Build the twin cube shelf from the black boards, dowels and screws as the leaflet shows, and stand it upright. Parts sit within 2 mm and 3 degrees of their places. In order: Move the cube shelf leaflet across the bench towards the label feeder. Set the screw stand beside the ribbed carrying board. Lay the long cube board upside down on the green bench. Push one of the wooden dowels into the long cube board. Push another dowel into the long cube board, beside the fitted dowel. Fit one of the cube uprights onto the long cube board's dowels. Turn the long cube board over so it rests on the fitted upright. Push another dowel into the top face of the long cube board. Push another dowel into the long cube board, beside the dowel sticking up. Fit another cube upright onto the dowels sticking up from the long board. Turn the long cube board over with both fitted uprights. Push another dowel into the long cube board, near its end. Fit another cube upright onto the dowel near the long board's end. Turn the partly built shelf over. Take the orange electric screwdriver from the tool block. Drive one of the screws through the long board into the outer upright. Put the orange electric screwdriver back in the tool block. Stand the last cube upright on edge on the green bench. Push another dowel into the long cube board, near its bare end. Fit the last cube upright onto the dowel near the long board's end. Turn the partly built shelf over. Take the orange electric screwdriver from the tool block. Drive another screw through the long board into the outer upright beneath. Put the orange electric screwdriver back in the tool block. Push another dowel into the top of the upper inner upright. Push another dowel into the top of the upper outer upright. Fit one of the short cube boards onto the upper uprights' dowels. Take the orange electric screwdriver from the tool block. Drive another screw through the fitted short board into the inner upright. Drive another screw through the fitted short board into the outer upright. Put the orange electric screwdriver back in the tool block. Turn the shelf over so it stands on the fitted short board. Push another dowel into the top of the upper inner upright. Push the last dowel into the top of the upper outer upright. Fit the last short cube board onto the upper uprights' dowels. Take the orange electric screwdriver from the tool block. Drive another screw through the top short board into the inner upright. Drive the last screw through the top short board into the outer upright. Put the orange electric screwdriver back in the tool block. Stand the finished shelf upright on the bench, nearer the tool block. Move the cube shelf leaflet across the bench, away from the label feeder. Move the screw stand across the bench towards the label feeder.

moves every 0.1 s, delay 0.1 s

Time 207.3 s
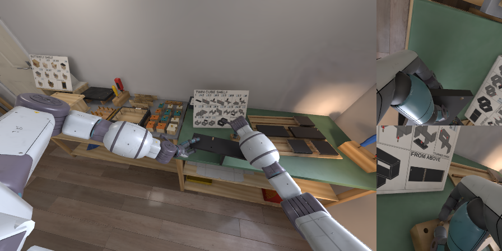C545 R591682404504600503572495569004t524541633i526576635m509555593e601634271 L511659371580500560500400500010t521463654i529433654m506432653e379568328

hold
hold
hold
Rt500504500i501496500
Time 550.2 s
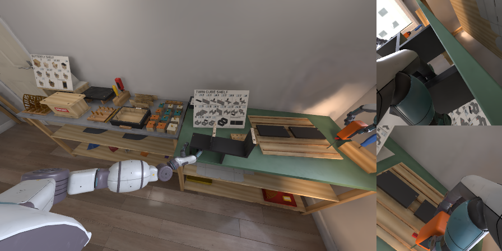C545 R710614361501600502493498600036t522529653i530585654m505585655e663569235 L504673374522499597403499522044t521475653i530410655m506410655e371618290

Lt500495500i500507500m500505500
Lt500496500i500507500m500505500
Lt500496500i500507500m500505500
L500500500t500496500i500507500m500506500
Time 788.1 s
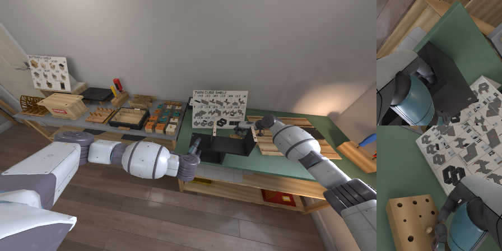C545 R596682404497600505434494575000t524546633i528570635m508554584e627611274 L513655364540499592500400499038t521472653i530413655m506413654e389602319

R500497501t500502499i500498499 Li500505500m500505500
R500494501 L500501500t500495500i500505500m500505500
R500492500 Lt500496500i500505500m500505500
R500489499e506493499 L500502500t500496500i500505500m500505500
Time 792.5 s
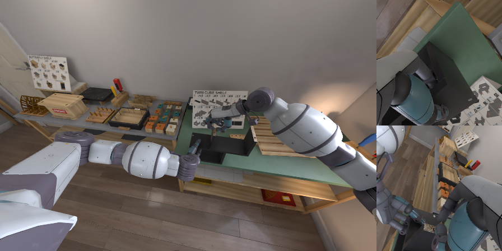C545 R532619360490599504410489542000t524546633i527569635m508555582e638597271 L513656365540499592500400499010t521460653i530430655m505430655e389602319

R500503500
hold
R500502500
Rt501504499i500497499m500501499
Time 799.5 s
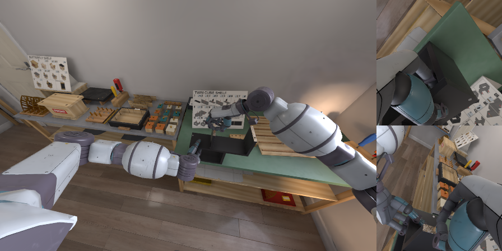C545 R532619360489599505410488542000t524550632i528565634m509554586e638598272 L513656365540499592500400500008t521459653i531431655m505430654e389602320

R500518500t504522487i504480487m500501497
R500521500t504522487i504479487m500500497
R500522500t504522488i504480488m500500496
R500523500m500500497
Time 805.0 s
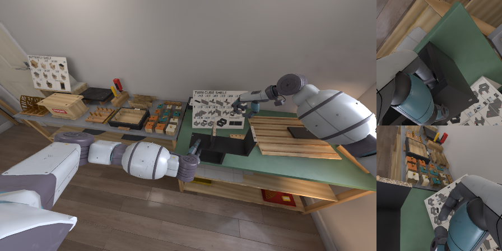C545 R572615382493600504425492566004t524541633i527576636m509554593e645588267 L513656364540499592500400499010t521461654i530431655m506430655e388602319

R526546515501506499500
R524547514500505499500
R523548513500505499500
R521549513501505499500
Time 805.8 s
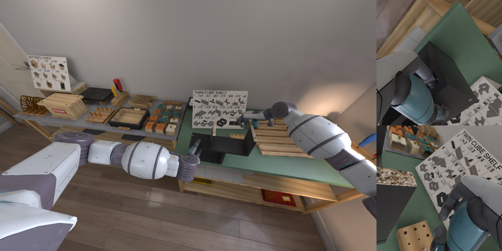C545 R592654394495600504435494576004t524541633i527576636m509554593e641600264 L513656364540499592500400499010t522461654i531431655m505430655e388602319

R512546507501503499500
R507538504
R503527502
R501516501
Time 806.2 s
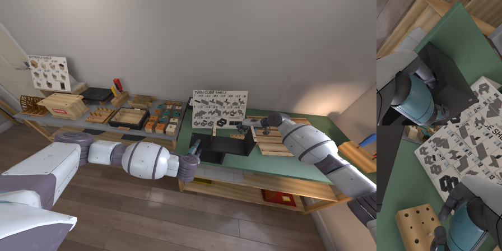C545 R596671396496600505437494578004t524541633i527576636m509554593e636606265 L513656364540499592500400499010t522461654i531431655m505430655e388602319

R500508500
hold
R500501500
hold
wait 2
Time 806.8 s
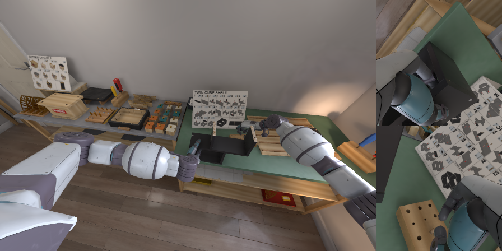C545 R596674396496600505437494578004t524541633i527576636m509554593e635608265 L513656364540499592500400499010t522461654i531431655m505430655e388602319

hold
R500498500
hold
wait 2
R500503501500501500500
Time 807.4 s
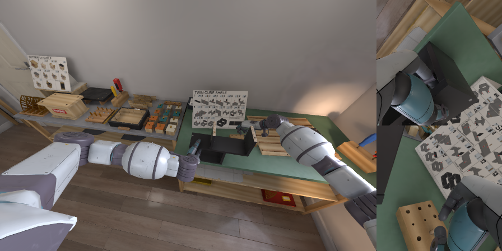C545 R596673396496600505437494578004t524541633i527576636m509554593e635608265 L513656364540499592500400499010t522461654i531431655m505430655e388602319

R500506501
R500511500
R501513500
R500515500
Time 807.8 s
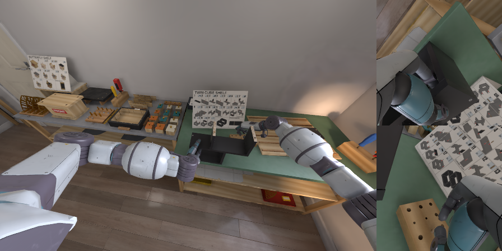C545 R596676396496600505438494578004t524541633i527576636m509554593e634609265 L513656364540499592500400499010t522461654i531431655m505430655e388602319

R500514500500501500500e498502501
R500512500
R501507500
R499504500
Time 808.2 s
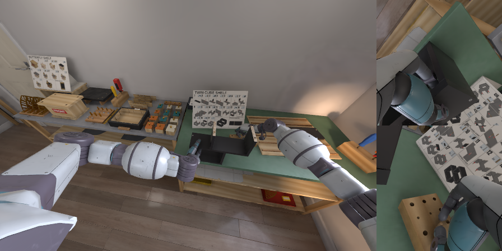C545 R596681397496600505439494579004t524541633i527576636m509554593e633610265 L513656364540499592500400499010t522461654i531431655m505430655e388602319

hold
R500501500
hold
hold
hold
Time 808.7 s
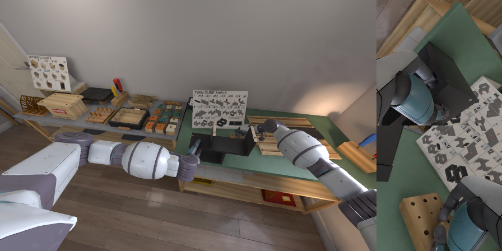C545 R596682397496600505439494579003t524541633i527576636m509554593e633610265 L513656364540499592500400499010t522461654i531431655m505430655e388602319

Rt500501500i500498500
Rt500504500i501495500
hold
Rt500504500i501495500
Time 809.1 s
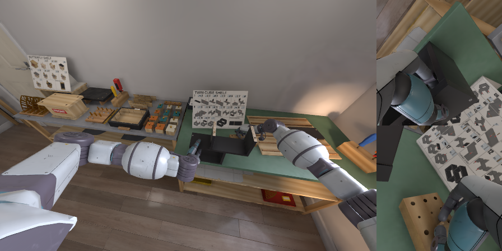C545 R596682396496600505439494579000t524543633i527573636m509554593e633610265 L513656364540499592500400499010t522461654i531431655m505430655e388602319

Rt500503500i500495500
Rt500499499i500499499
Rt500502498i500498498m500500498
Rt501504497i501496497m500499496
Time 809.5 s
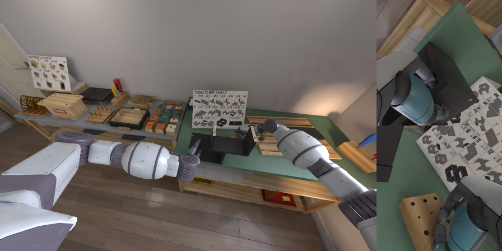C545 R596682396496600505439494579000t524544633i527570635m509554592e633610265 L513656364540499592500400499010t522461654i531431655m505430655e388602319

Rt501505498
Rt501505498i501495498m500500496
Rt501505498m500500496
Rm500500496
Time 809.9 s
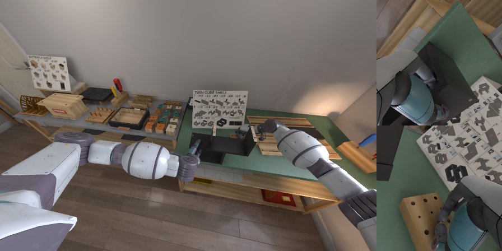C545 R596682396496600505439494579000t524546632i528569635m509554587e633610265 L513656364540499592500400499010t522461654i531431655m505430655e388602319

Rm500500496
Rm500500496
R500499500
R500497500m500500496
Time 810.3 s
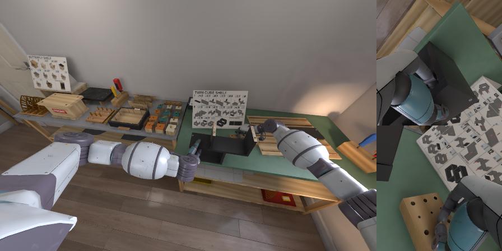C545 R596682396496600505439494579000t524546632i528569635m509554583e633610265 L513656364540499592500400499010t522461654i531431655m505430655e388602319

R500495500
R500492500
R500489500m500502499
R500485501
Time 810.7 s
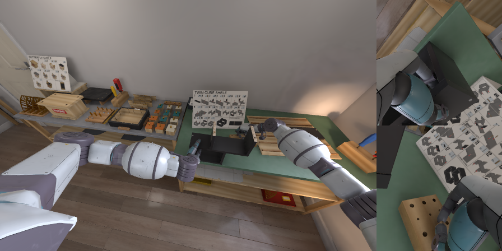C545 R596679396496600505439494579000t524546632i528569635m509554579e634609265 L513656364540499592500400499010t522461654i531431655m505430655e388602319

R500480500
R500473498500499500500
R499465494500498500500
R497458491500497500500
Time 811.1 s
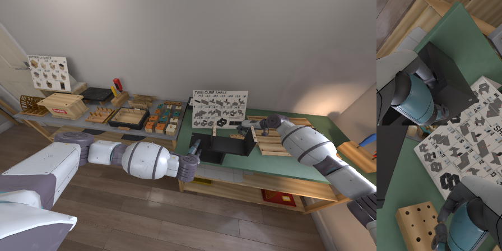C545 R596670396497600505438494578000t524546632i528569635m509556579e636607264 L513656364540499592500400499010t522461654i531431655m505430655e388602319

R497453487500496500500
R495451485499495501500e517479492
R495450483499495501500
R495449482499495501500
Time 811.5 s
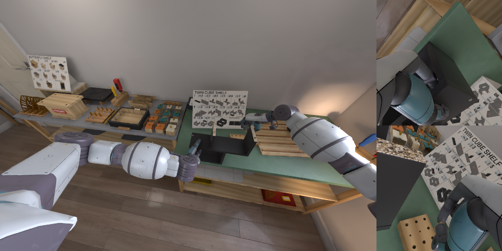C545 R594648389496600506433493574000t524546632i528569635m509556579e644598260 L513656364540499592500400499010t522461654i531431655m505430655e388602319

R494450481499494501500
R494450481500494501500
R493452480500493501500
R493454478499493501500
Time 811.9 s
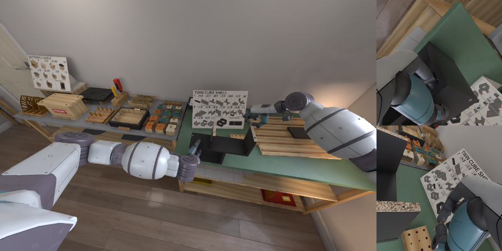C545 R591628381496600506427493568000t524546632i528569635m509556579e649591257 L513656364540499592500400499010t522461654i531431655m505430655e388602319

R492455476499492501500e511480493
R491457472499492501500
R490463468499490501500
R489471464499489502500
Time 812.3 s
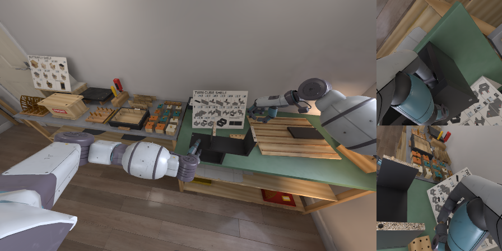C545 R588612372495600506421492561000t524546632i528569635m509556579e653585254 L513656365540499592500400499010t522461654i531431655m505430655e389602319

R489482462500488502500 Lt499483495i499509497m501504498
R488492461500489502500
R490504467499490501500
R492513474499492501500
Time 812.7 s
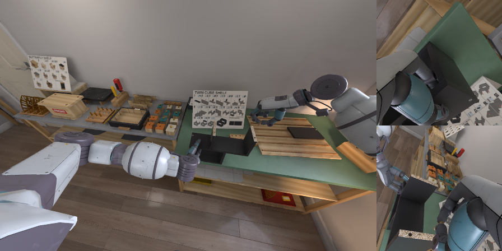C545 R583605356493600506413491548000t524546632i528569635m509556579e657581246 L513656365540499592500400499010t521461654i530431655m506430655e389602319

R495517485499495501500
R498516493499497501500
R500510498
R500506500
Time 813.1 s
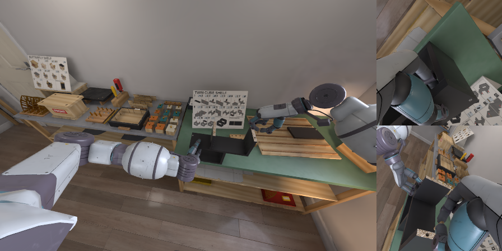C545 R581612350492600505410490542000t524546632i528569635m509556579e658582241 L513656365540499592500400499010t521461654i530431655m506430655e389602319

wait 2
R500500500
hold
R500502500
R500508500
R501514499
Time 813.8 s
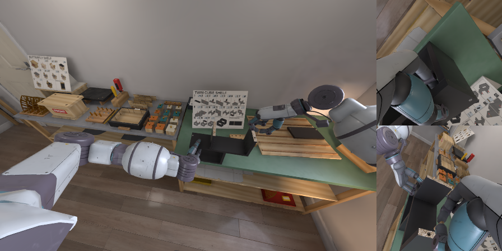C545 R581613350491600505410490542000t524546632i528569635m509556579e658583241 L513656365540499592500400499010t521461654i530431655m506430655e389602319

R501514499
R501510499
R500507500
R499505501
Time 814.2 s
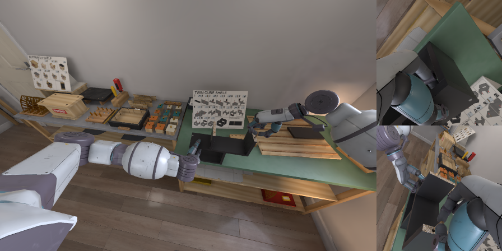C545 R581617350491600504410490542000t524546632i528569635m509556579e658584240 L513656365540499592500400499010t521461654i530431655m506430655e389602319

R499504502e501498501
R499503502501500499500
R499502502 Lt500482494
R499503500500500500500
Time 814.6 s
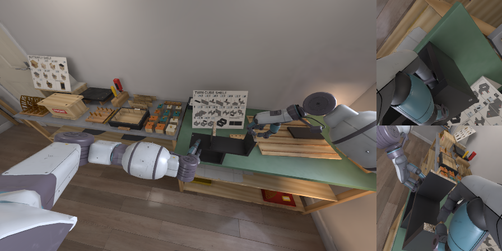C545 R581619350492600505410491542000t524546632i528569635m509556579e658584240 L513656364540499592500400499010t521461654i530431655m506430655e388602319

R500503500
R501503500
hold
hold
